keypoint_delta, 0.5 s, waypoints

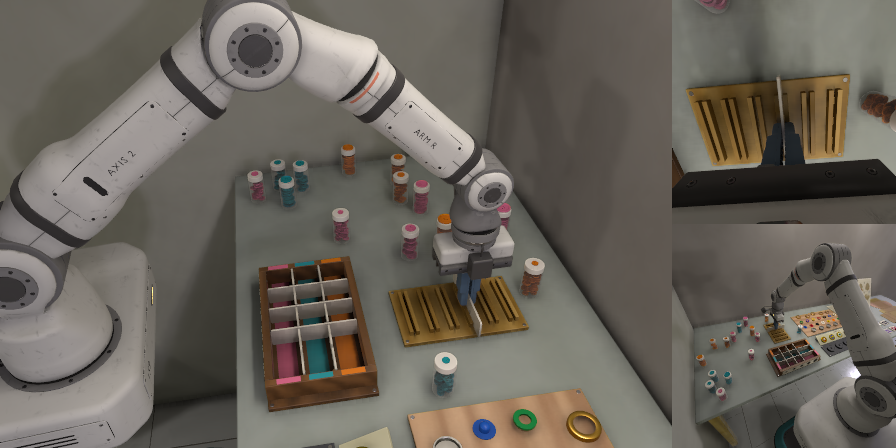R 179 679 670, 0 100 0, 99 0 14, 3. Base. Camera 704, -3 61 79, 100 5 0

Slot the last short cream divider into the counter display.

R495473498506501501497501499
